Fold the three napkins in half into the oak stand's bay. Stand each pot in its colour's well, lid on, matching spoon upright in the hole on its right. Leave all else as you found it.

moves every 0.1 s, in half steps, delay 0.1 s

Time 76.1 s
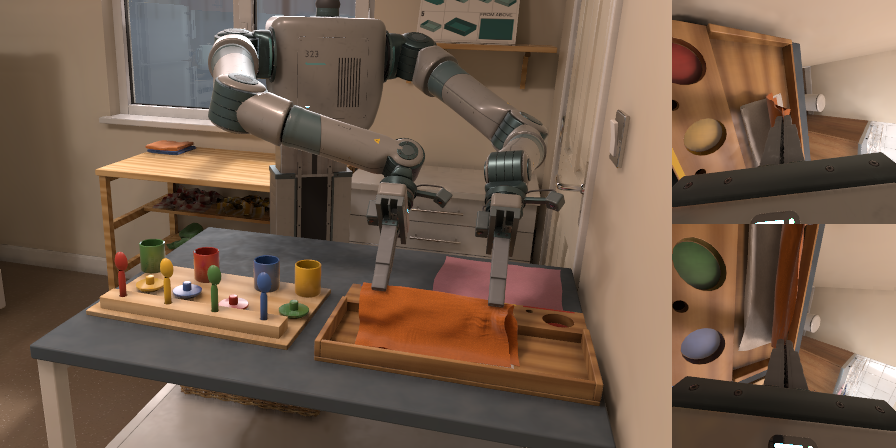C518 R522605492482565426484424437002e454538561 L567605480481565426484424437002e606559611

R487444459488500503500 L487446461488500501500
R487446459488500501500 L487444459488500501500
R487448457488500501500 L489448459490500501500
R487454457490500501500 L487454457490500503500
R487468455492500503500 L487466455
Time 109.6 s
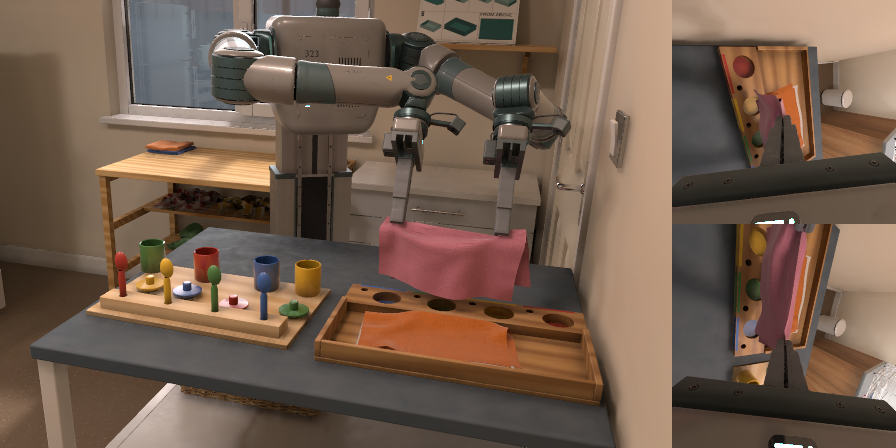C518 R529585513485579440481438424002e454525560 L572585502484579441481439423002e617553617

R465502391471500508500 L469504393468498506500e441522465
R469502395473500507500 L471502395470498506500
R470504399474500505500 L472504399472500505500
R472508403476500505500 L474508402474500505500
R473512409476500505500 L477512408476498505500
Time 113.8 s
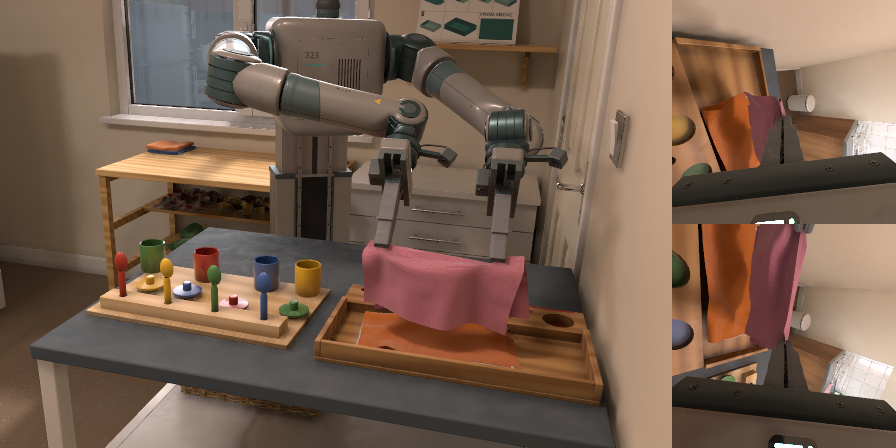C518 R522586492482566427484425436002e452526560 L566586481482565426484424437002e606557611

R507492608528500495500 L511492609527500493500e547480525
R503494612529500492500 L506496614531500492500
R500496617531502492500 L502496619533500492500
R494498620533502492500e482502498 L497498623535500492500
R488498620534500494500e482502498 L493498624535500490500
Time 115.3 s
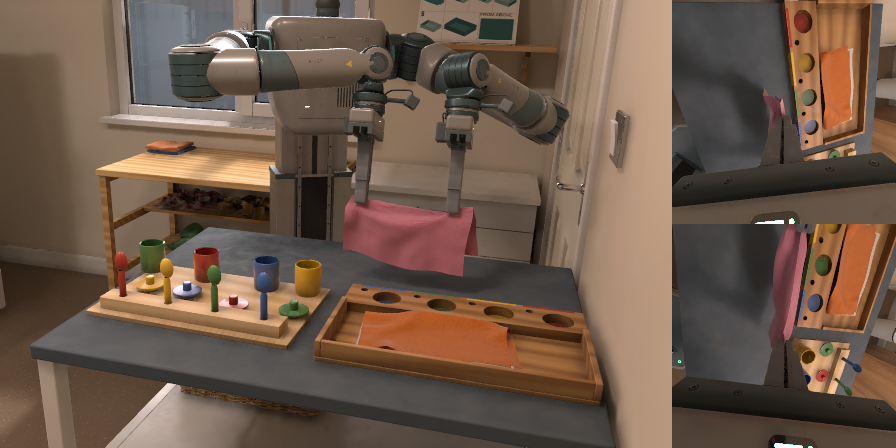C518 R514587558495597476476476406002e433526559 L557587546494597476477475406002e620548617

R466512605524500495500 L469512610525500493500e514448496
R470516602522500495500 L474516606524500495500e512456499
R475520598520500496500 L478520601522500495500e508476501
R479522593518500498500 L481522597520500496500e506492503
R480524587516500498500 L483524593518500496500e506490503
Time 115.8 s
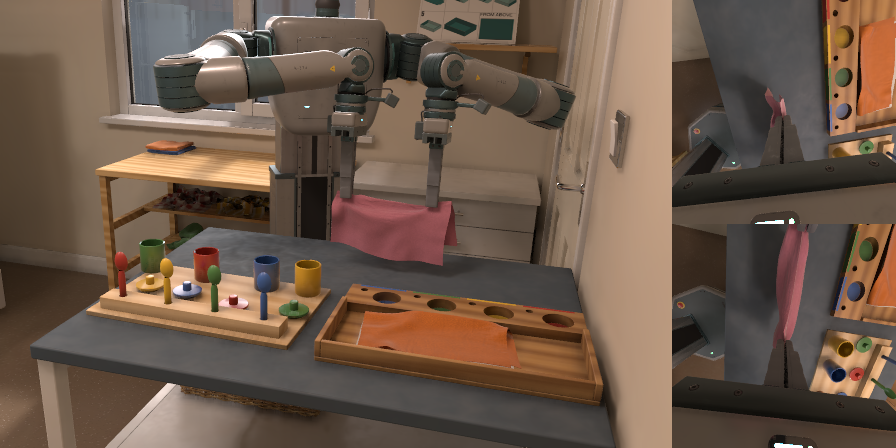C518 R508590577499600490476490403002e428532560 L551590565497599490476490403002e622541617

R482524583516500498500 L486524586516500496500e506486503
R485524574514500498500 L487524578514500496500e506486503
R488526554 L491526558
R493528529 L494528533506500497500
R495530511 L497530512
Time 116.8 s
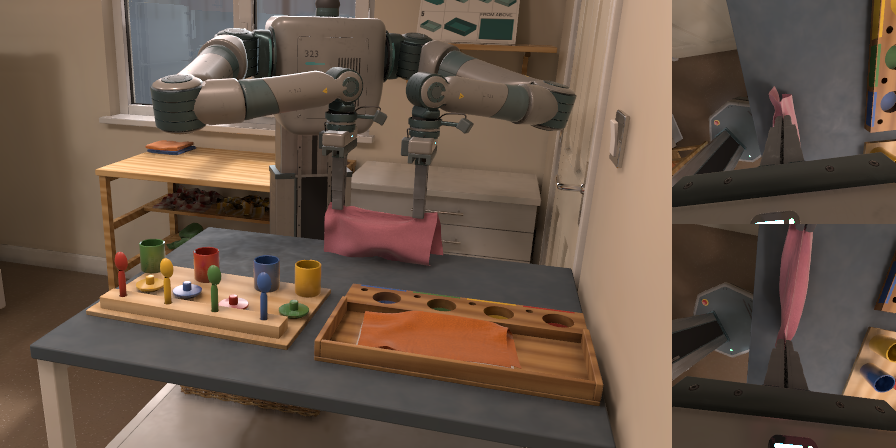C518 R504601590500600500476500403002e425541561 L548601578500600500476500403002e622543618

R491534473 L493532475
R490532471 L492534471
R490532469 L492532469
R490532469 L492532469
R490532467 L492532469
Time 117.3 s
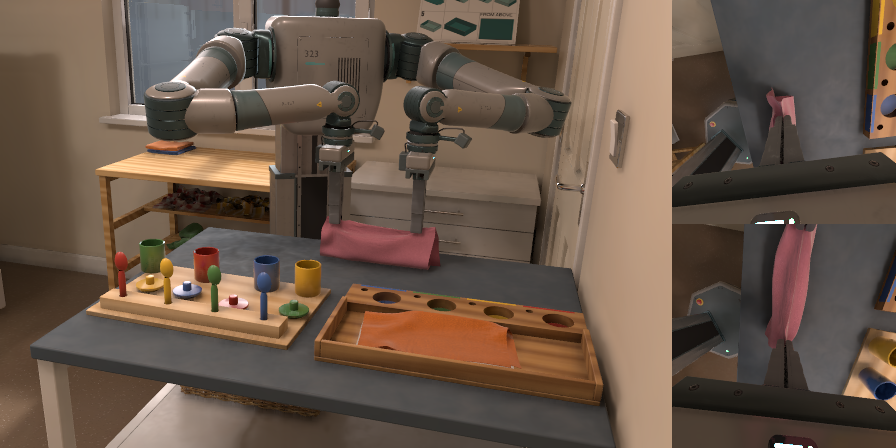C518 R503608584500600500476500403002e421545563 L547608573500600500476500403002e619547616

R490532469 L492532467
R490532467 L490532467
R490530467 L490530467
R490528467 L492530469
R490528469 L492528469
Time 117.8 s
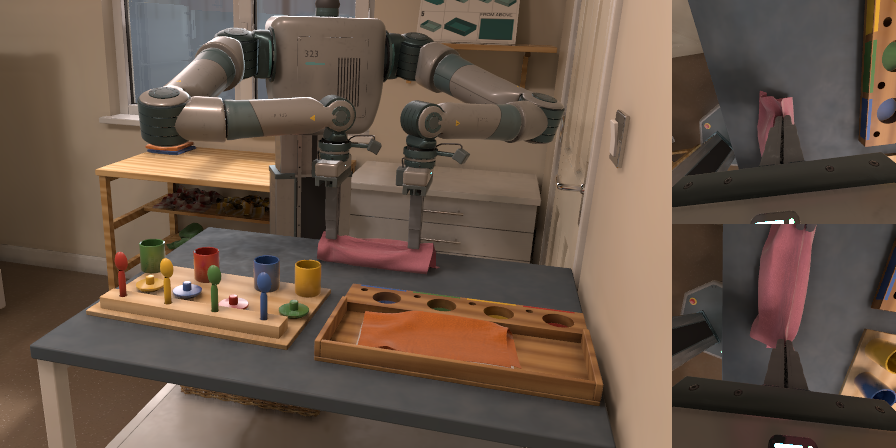C518 R501614578500600500476500403002e418547564 L545615566500600500476500403002e615550614

R492528469 L492526469
R490526469 L492526471
R490524471 L492524471
R491520473 L493520473
R493516475 L493516473
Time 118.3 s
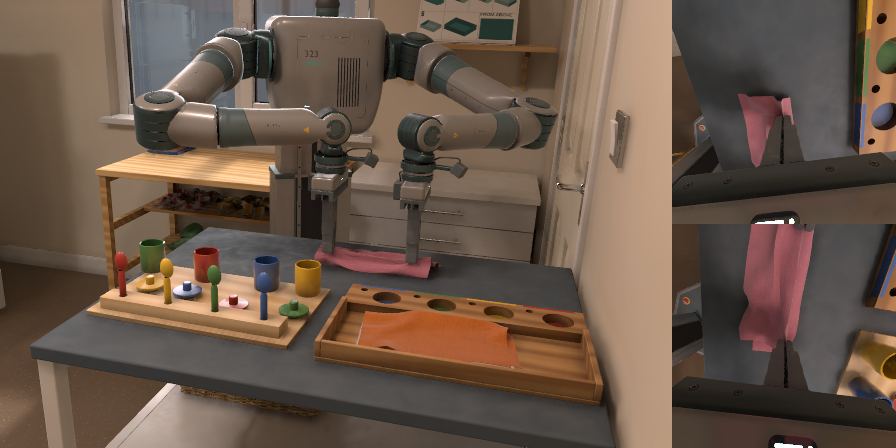C518 R500620571500600500476500403002e415549565 L543620560500600500476500403002e610552612

R493514475 L495514474
hold
hold
R498500498 L500500498
hold
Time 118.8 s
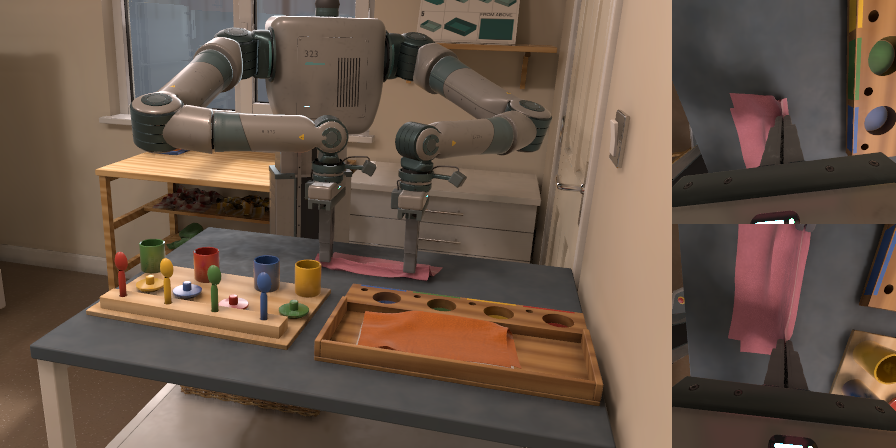C518 R499622567500600500476500403002e414550565 L542622556500600499476500403002e608553611

hold
R498506496 L500504496
R497512492 L499512492
R497516490 L497516490
R497514492500500500512 L497514490500500500512
R497510494 L497508494
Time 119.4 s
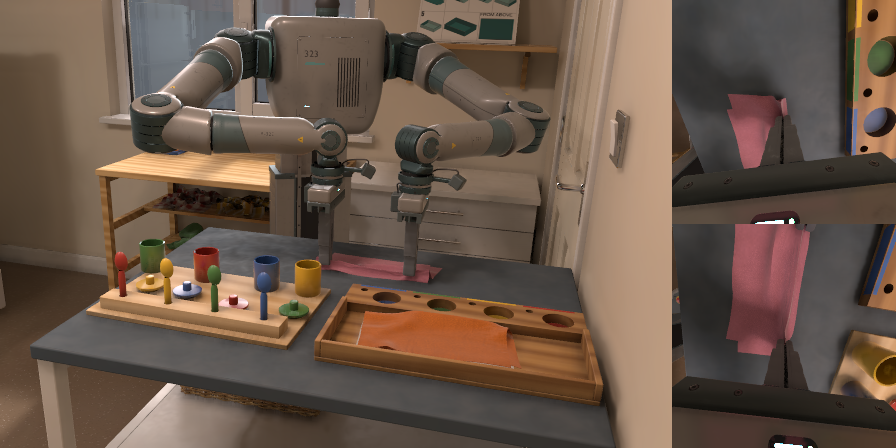C518 R498624566500600500476500403005e414551566 L542624554500600500476500403004e607554610

R500504498
hold
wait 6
R502498502 L502500502
hold
hold
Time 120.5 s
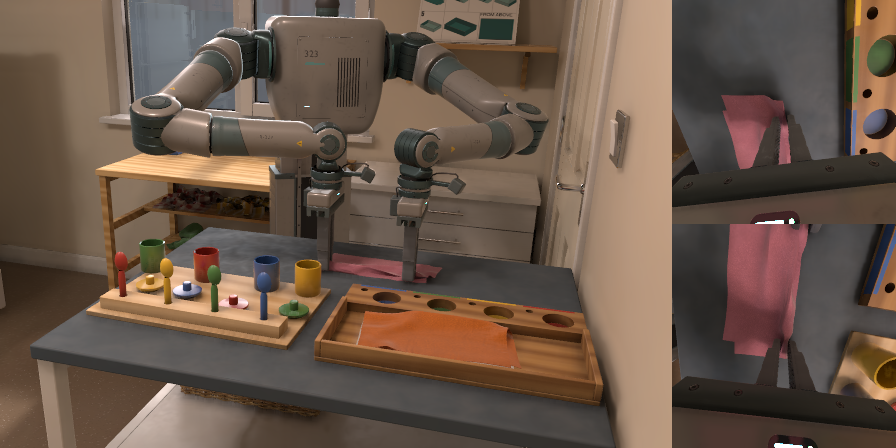C518 R498625565500600500476500403014e414551566 L542625554500600500476500403014e606554610

hold
hold
hold
L501494506500500500506e500492496
L501492508500500500512
L501492510
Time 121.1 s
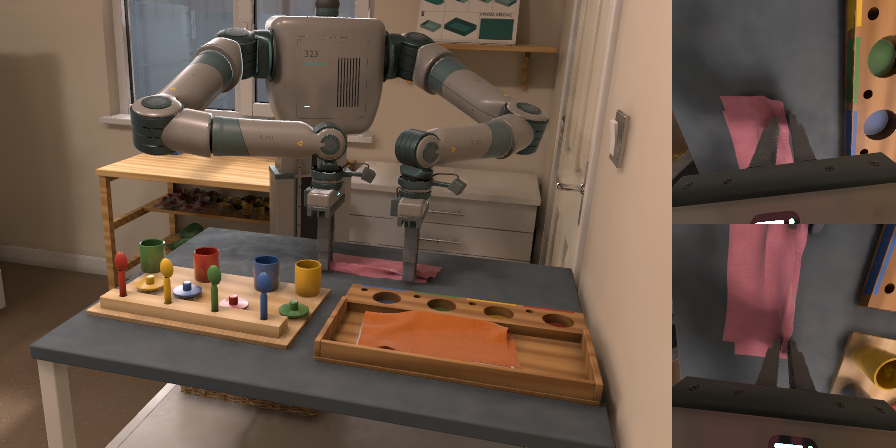C518 R498625565500600500476500403014e414551566 L542625554500600500476500403026e607554610

L503494510
R500502502 L503502508
R500504502 L503508506
R500506502 L500512504
R500506502 L500510502500500500492
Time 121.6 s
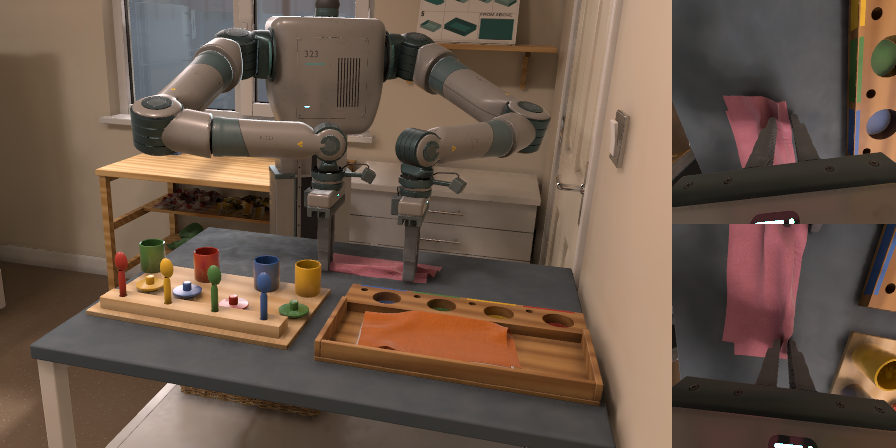C518 R499626565500600500476500403014e414552566 L542626555500600500476500403026e607554610

L501506506
L501502508500500500494
L501500512
R500498504500500500493 L503500512500500500494
R501498508500500500493 L504500514500500500494
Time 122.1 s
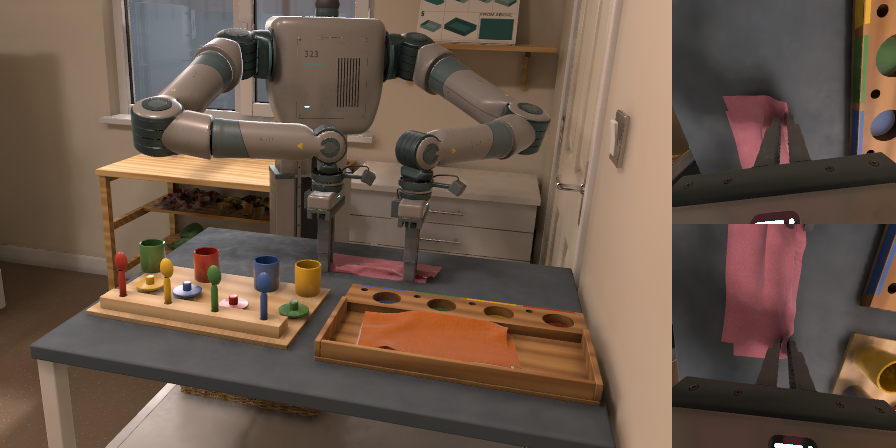C518 R499626565500600500476500403010e414552566 L543627556500600500476500403002e608555611

R501500512500500500495 L504500516500500500495
hold
hold
R501500506
hold
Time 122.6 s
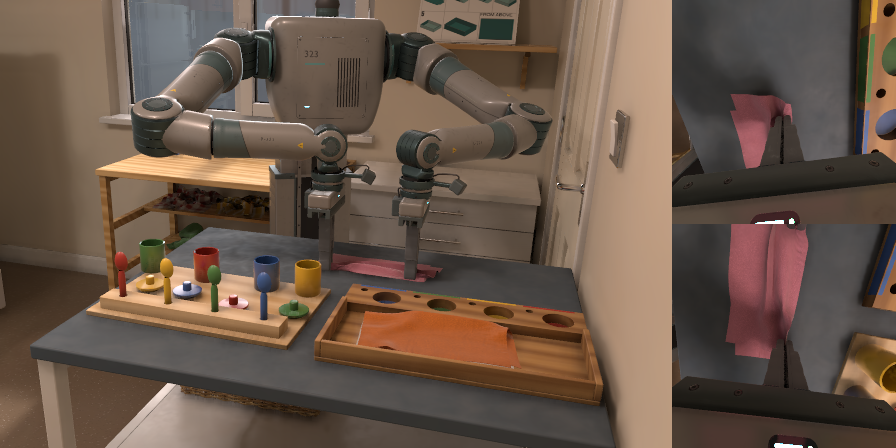C518 R499626566500600499476499403003e414552566 L543627558500600500476500403002e609555612

R501496506 L500496504
R501490506 L500490504
R501482508 L500482504
R501474508 L500474502
R501478508e503486496 L500478502
Re502488496
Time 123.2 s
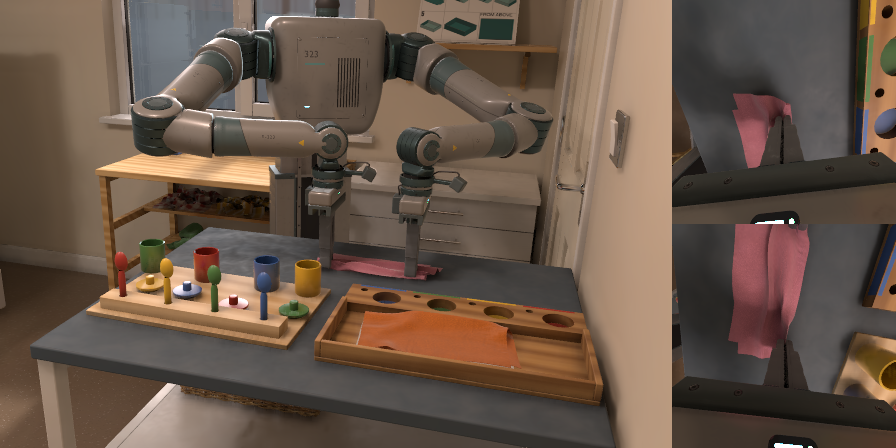C518 R499624567500600500476500403002e414551566 L543624558500600500476500403002e609554612

hold
hold
hold
R503482508 L501480508
R504466516 L504464514
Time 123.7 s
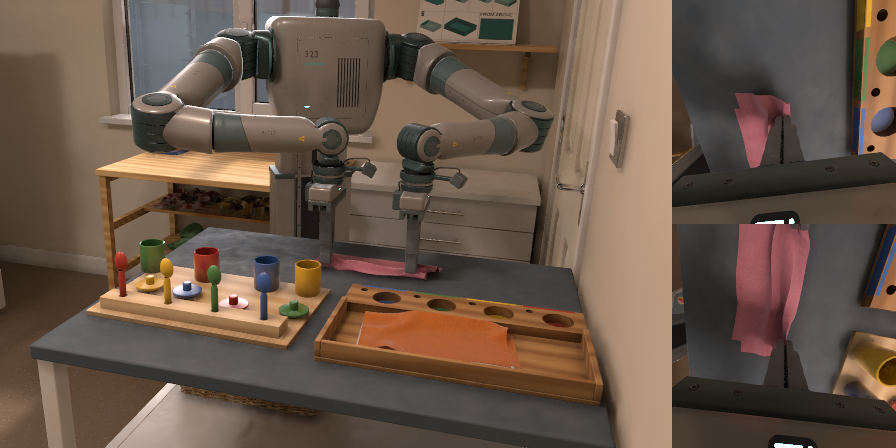C518 R499623568500600500476500403002e414550565 L543623558500600500476500403002e609553612

R507446523 L507446521
R506436530 L508436529
R506430534 L510430533e523462503
R508426533 L508426533
R508422529 L508422529
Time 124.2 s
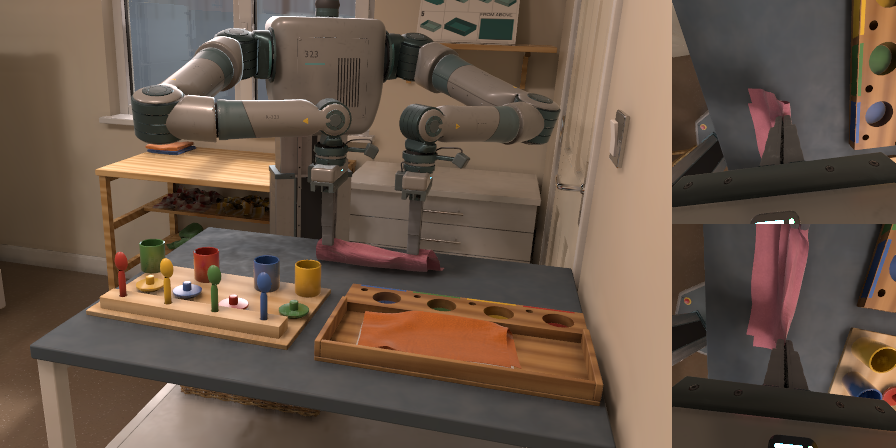C518 R500611573500600499476500403002e416544563 L545611563500600499476499403002e614547612

R505422526 L505422526
R502424518 L504424518
R501430510 L501430510
R498438502 L498438502
R498446496 L498446496
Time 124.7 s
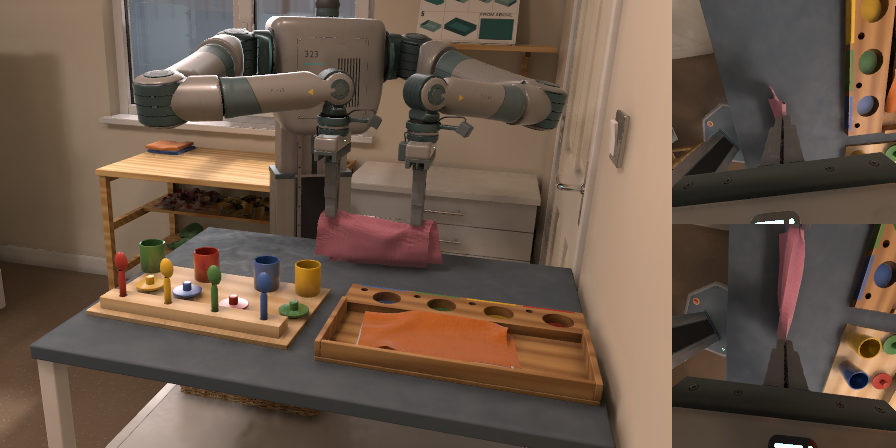C518 R501597576500600499476500403002e418537562 L545597565500600500476499403002e616540612

R497456492 L495458493
R495468491 L497466490
R497480492
R498488496 L498488496
L500494500
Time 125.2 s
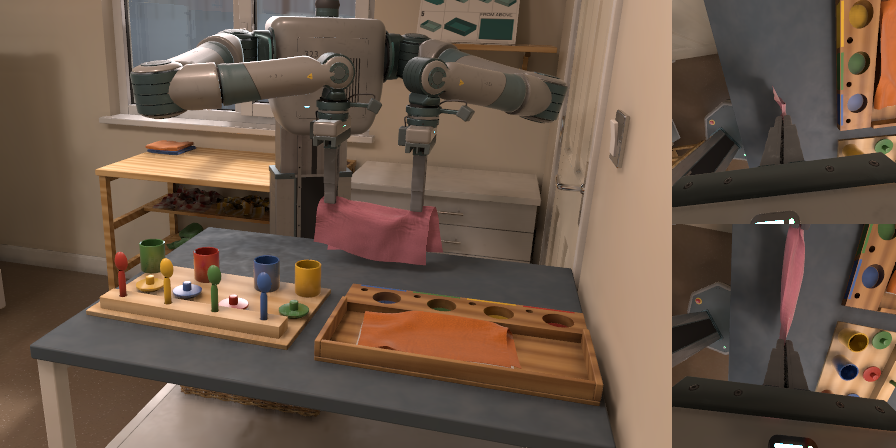C518 R501591574500600500476500403002e417533561 L545592564500600500476500403002e615537611

hold
hold
hold
hold
hold
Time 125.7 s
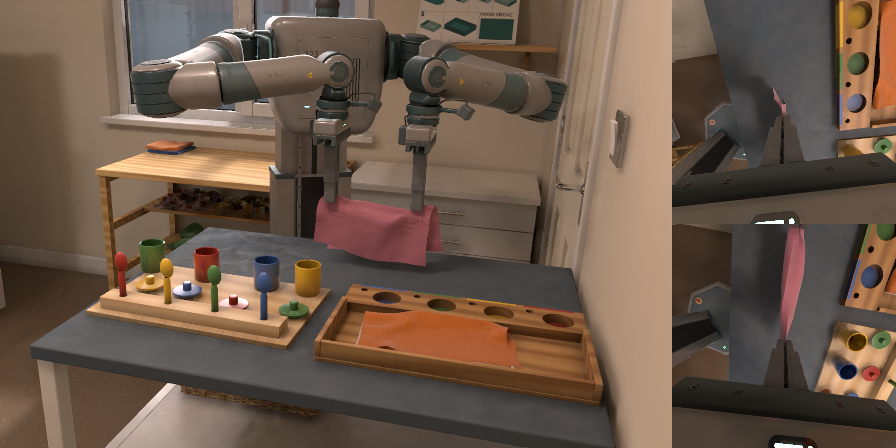C518 R500591574500600500476500403002e417533561 L545591564500600500476500403002e615537611

hold
hold
hold
hold
hold
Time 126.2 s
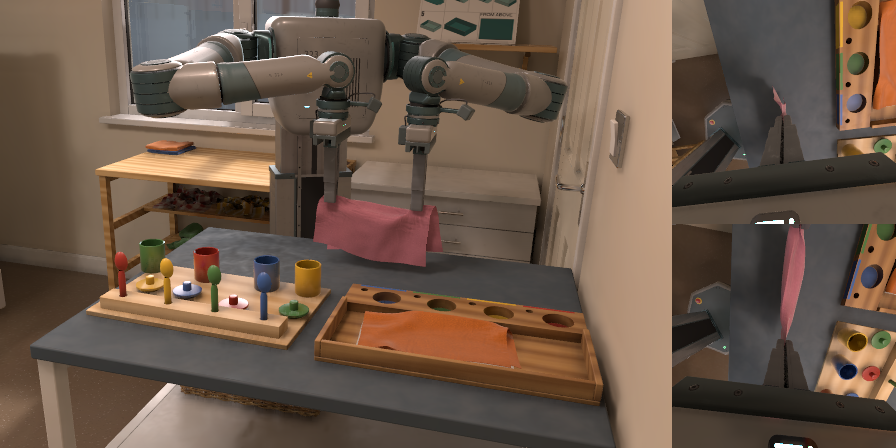C518 R500591574500600500476500403002e417533561 L545591564500600500476500403002e615537611

hold
hold
hold
hold
hold
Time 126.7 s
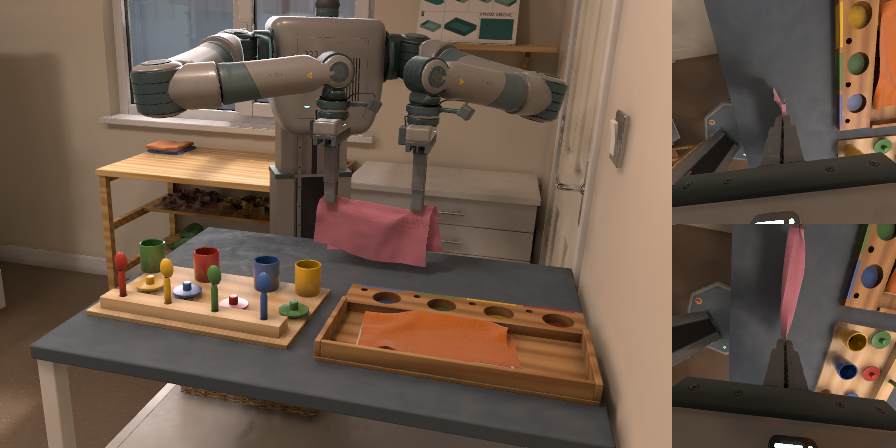C518 R500591574500600500476500403002e417533561 L545591564500600500476500403002e615537611

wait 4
R504498514 L502498514
R505500528 L505500528
R509502539 L509502539
R511504545 L511504545
R511506545 L511506545
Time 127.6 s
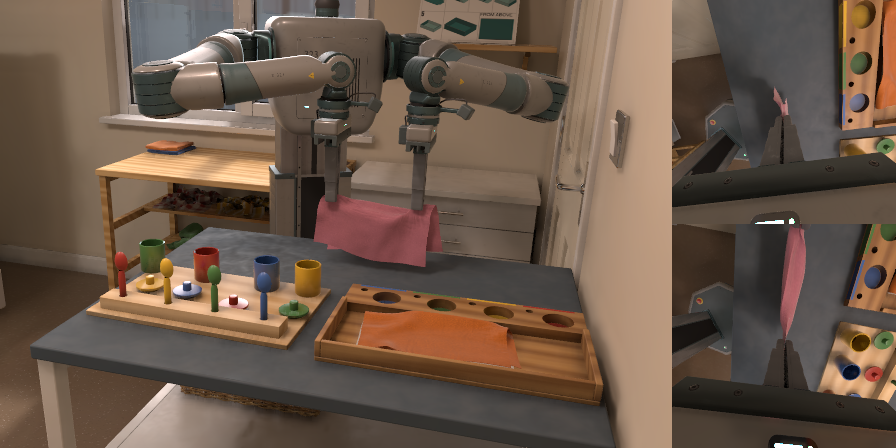C518 R501591577500600500476500403002e419533561 L546592567500600499476499403002e617537613

R511508545 L511508545
R509512543 L509512543
R509514541 L509514543
R509520541 L509522541e520512520
R509528539 L509528539
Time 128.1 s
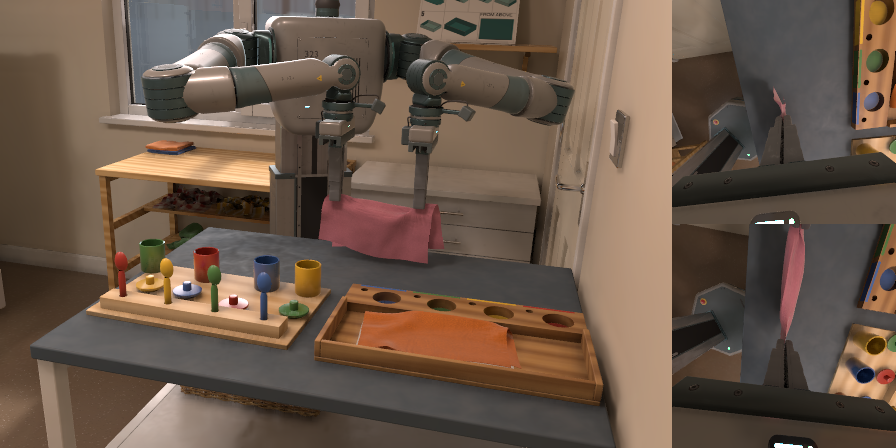C518 R503594585500600500476500403002e424536561 L548594575500600500476500403002e622540617

R506536530 L506536530
R502544516e502526504 L502542516
R500546496 L498546496
R494546483 L494546481
R490544471 L490544471
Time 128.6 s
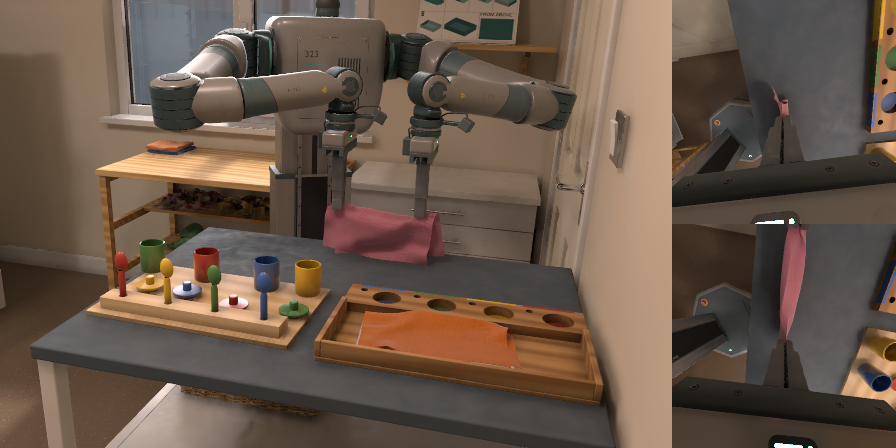C518 R504601589500600500476500403002e425541561 L549602579500600500476500403002e623544619

R490542465 L490542465
R487540461 L490540463
R489540461 L489538461
R489538461 L490538463
R489536461 L489536461
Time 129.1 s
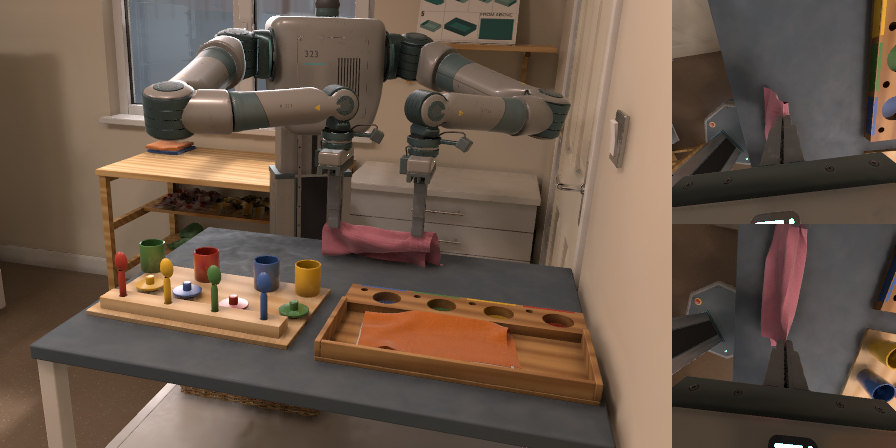C518 R503610582500600500476500403002e420545563 L547610572500600500476500403002e618548616

R490536463 L490536463
R490534463 L490534463
R490534465 L490534463
R490532463 L490532463
R490530465 L490530465
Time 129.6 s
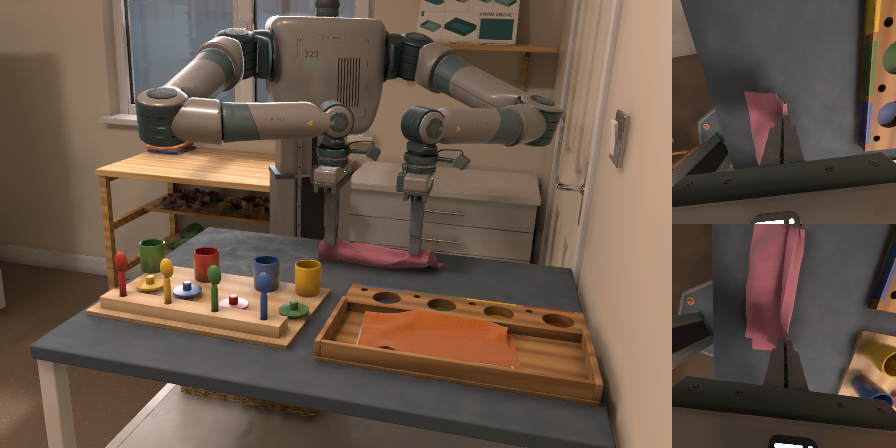C518 R501617574500600500476500403002e416548564 L545617564500600500476500403002e613551614

R490528465 L490528467
R490526467 L490526467
R492524469 L490524469
R492522471 L492520471
R493518473 L493518475498500500518e478502486
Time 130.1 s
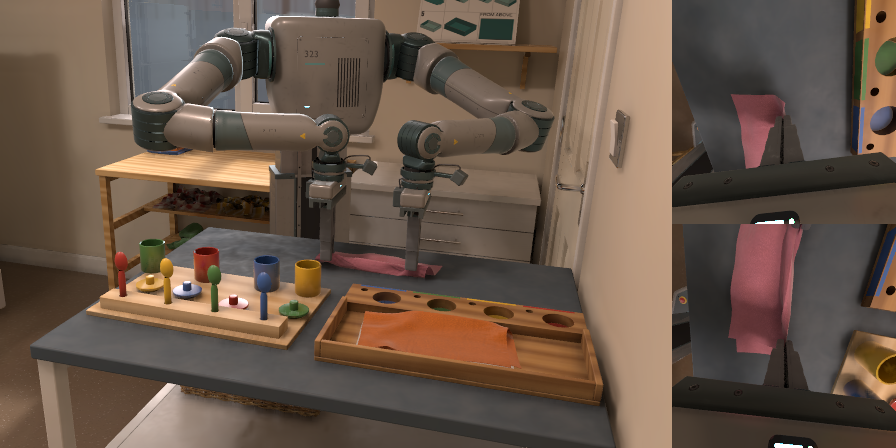C518 R499623567500600500476500403002e414550565 L543623557500600500476500403002e608554611

R494512481 L496512482
hold
L500500496
L500498500500500500500
hold
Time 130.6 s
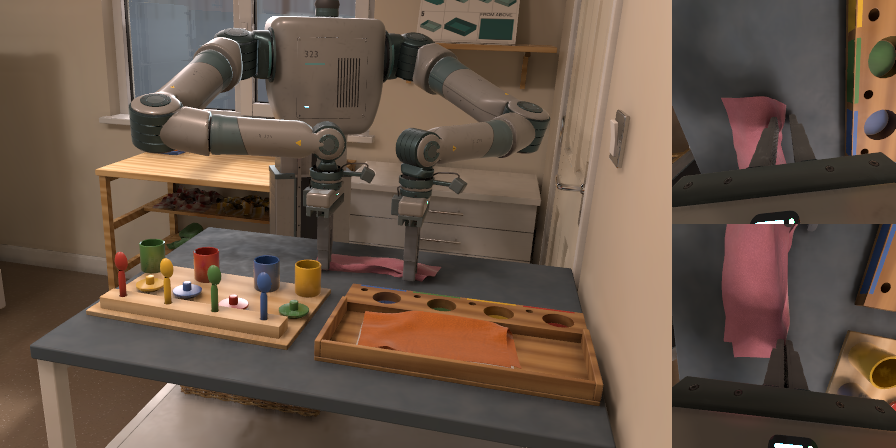C518 R498625564500600500476500403002e414550566 L542625554500600500476500403020e607554610

L500496502
L500486502
L502474504
L515458510
L535448522500500500480
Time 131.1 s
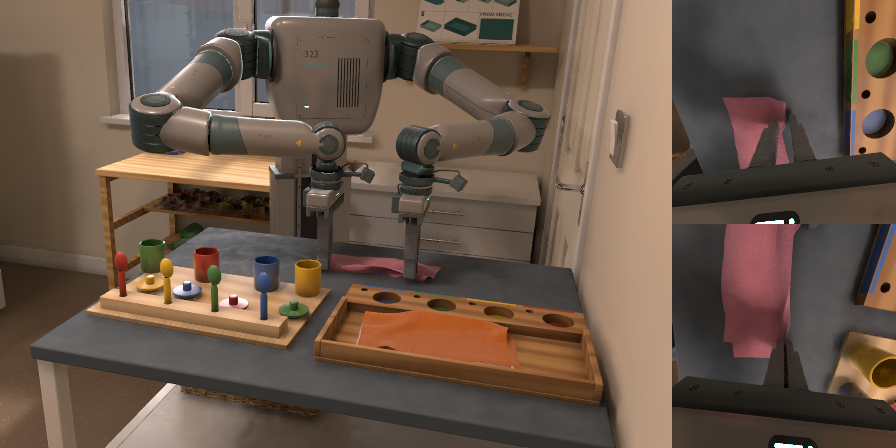C518 R498625564500600500476500403002e413550566 L543622554500600500476500403020e608552610

L565454539
L585466552
L572480546
hold
L518494514
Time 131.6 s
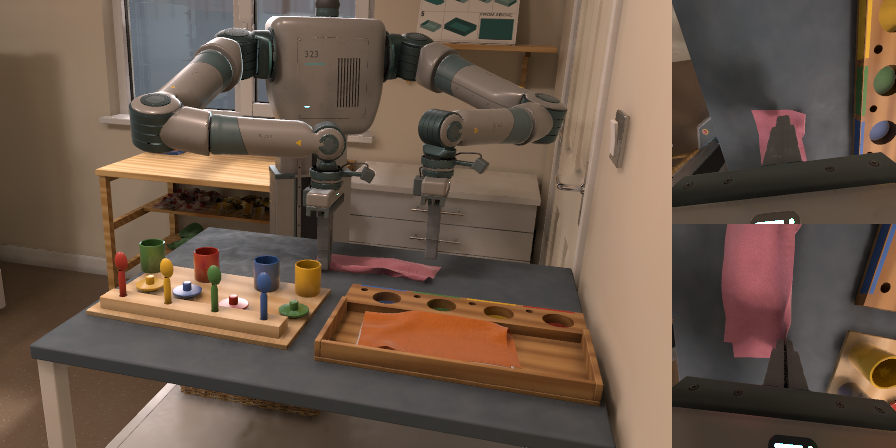C518 R498625564500600500476500403002e413550566 L555616561500600500476499403000e618549616

hold
hold
hold
hold
L503518524500500500530
L507538543e517518522
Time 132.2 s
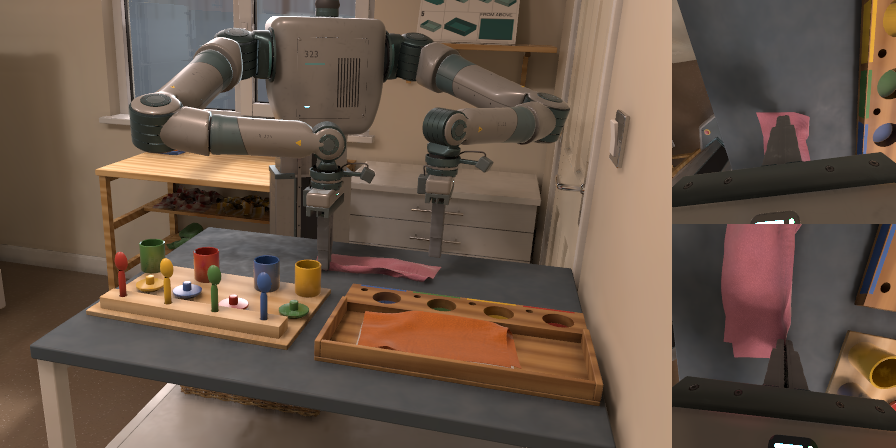C518 R498625564500600500476500403002e414550566 L556616562500600500476500403000e620549618

L508552551
L509552545
L508544529
L502534516
L501522506
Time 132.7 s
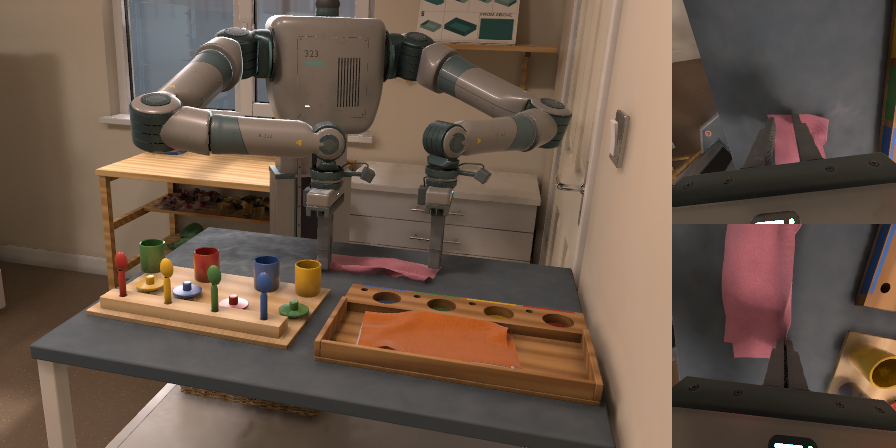C518 R498625564500600500476500403002e413550566 L557625569500600500476500403030e623554623

L500514502
L500508502
L500506502500500498493
hold
hold
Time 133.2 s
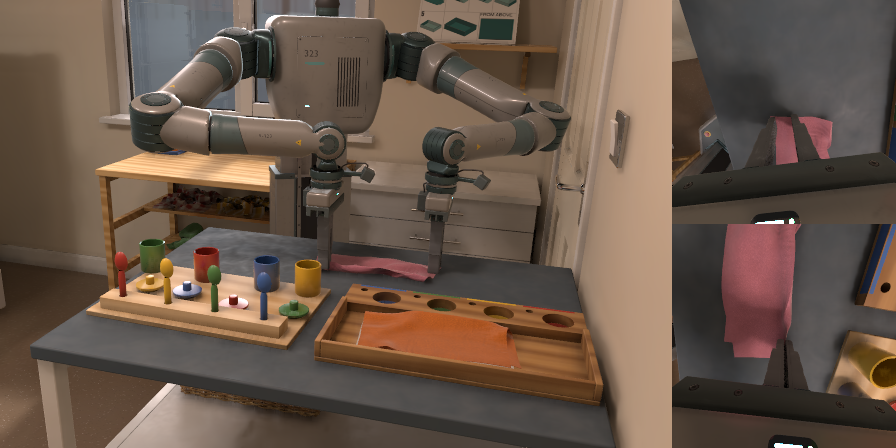C518 R498625564500600500476500403002e414550566 L557627570500600500476500403023e623555623

L500506502500500500500
L500506502500500500492
hold
L500506502500500500494
hold
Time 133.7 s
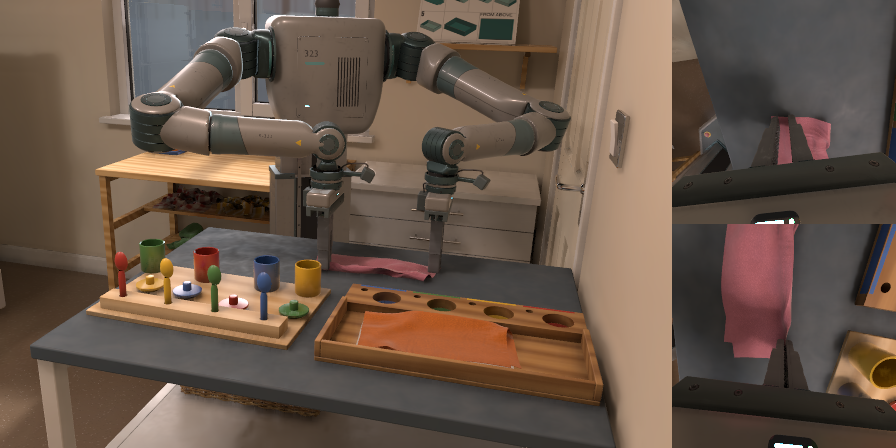C518 R498625564500600500476500403002e414550566 L557627570500600500476500403012e623555623

L500506502500500500494
L500506502500500500494
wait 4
L498504502
L498496500
L496484498
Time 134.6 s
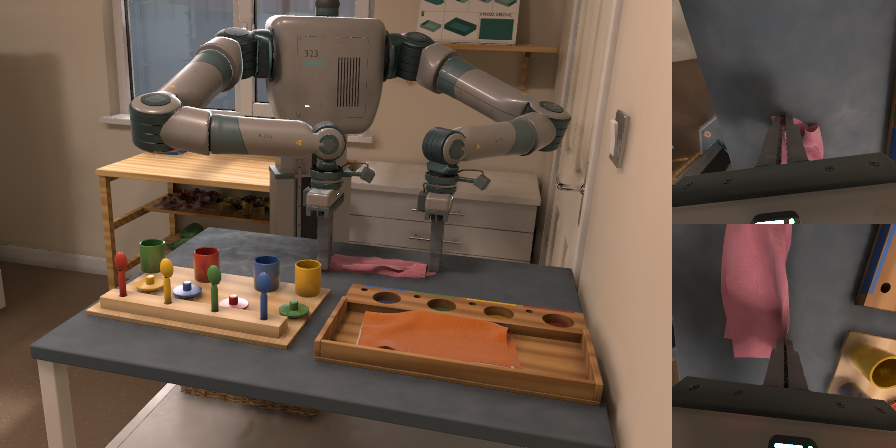C518 R498625564500600500476500403002e414550566 L557627569500600500476500403008e623555623

L491462491500500500495
L484440482
L474420467
L464412452
L456412437e448446440
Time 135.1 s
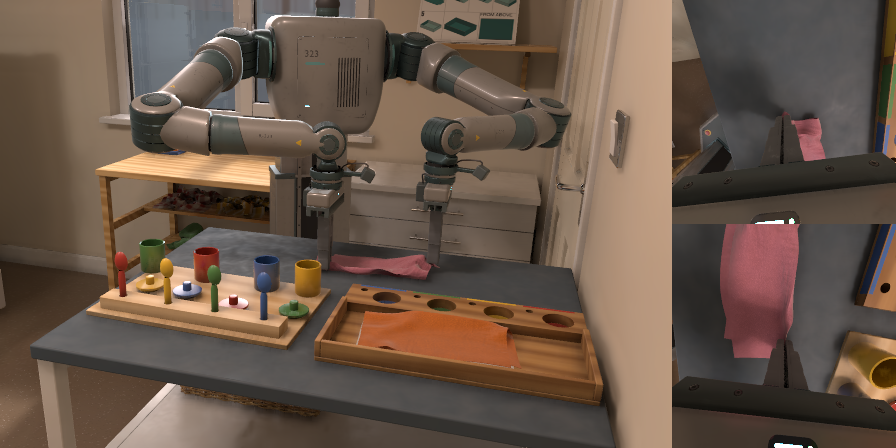C518 R498625564500600500476500403002e413550566 L555618566500600500476500403001e620550619

L451418427e436450435
L453434425e434454439
R500498502 L457452429e436472449
L472472449e451482464
L485484472
